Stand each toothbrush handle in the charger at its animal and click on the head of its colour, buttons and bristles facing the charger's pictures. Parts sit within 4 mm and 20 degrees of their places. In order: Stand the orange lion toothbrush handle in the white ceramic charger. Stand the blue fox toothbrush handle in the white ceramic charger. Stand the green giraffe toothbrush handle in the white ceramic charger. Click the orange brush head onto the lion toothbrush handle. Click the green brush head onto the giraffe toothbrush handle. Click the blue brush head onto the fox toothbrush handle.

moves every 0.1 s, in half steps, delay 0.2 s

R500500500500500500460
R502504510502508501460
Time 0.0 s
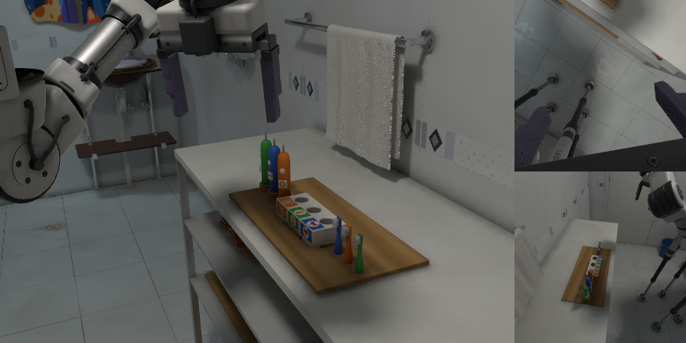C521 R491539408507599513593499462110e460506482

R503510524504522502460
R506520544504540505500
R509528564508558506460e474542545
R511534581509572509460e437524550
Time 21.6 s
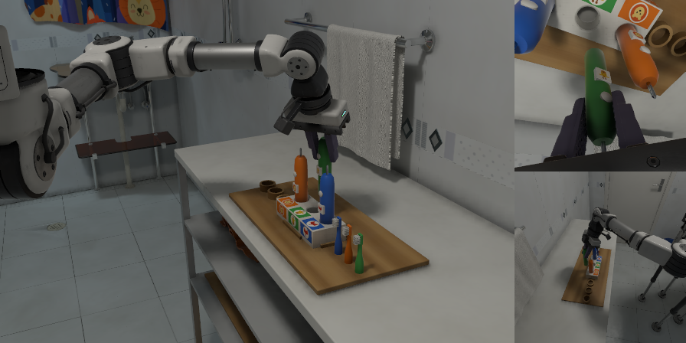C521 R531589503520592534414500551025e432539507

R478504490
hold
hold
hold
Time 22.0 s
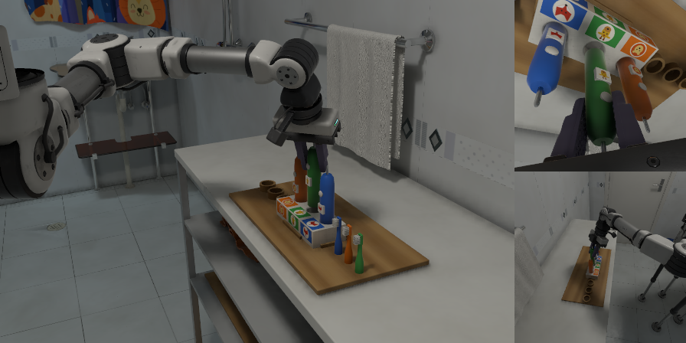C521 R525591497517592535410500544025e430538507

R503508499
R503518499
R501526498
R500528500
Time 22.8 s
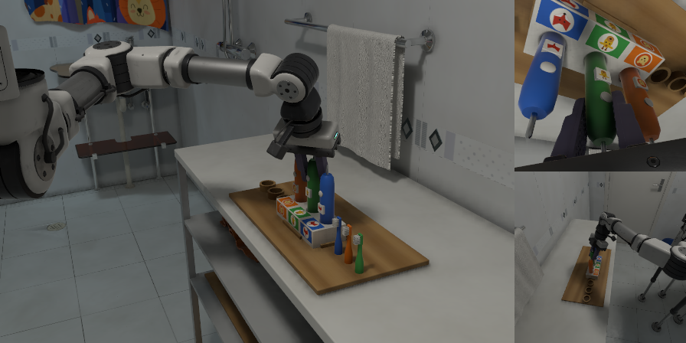C521 R525598497517592535410500544025e430541508

R500506500
hold
hold
R500500500
R500500500500500500511
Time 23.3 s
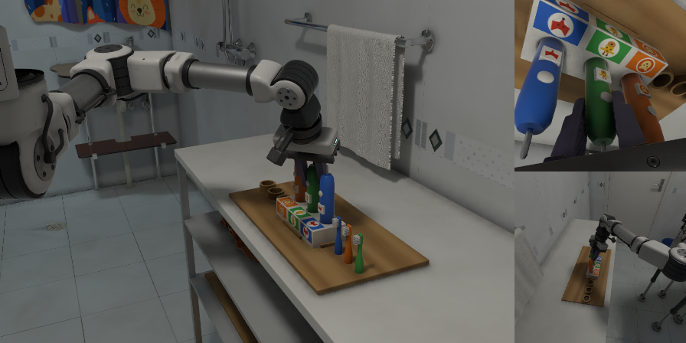C521 R525600497517592535410500544025e430543508

hold
hold
R500498500
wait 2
R498496499
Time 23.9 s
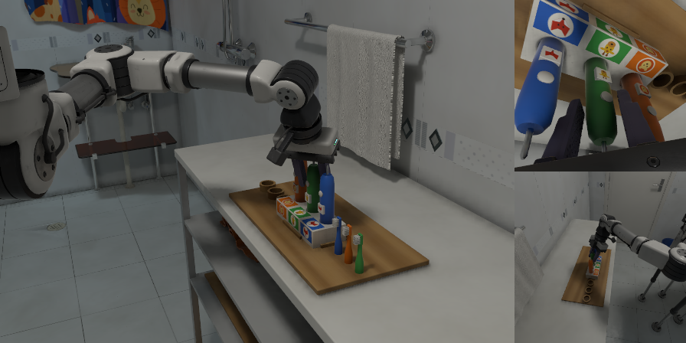C521 R525600496517592535410500544036e430543508

R497480494500504500500
R495456488500510500500
R493428483499520502500
R493410478499526502500
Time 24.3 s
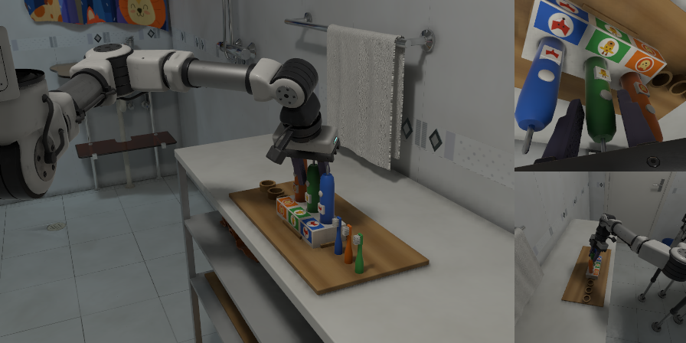C521 R524598496517592535410500544036e430542508

R494414474499530502500
R495432468499532502486
R500472457499532502500e497500501
R505510444499532502500
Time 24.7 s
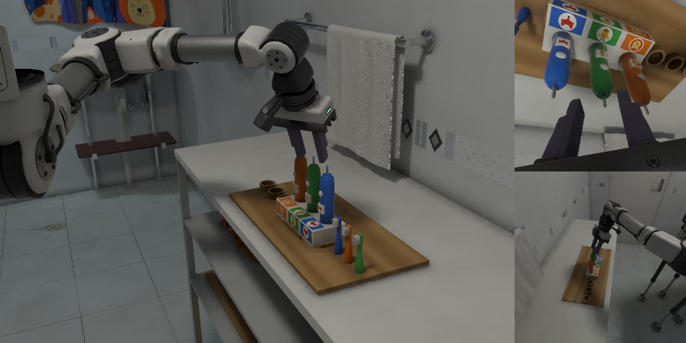C521 R523582492522592531419500558036e427534507

R510542430499534502500
R510558422496536503500
R510564414496536503500
R510566414497534501500
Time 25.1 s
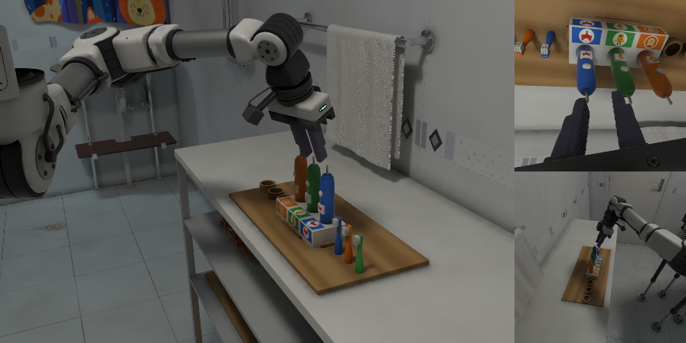C521 R524582481527593525434499575022e428536507

R509562419499530502500
R509556428499526502500
R507542445497518501500
R504528463497512501500
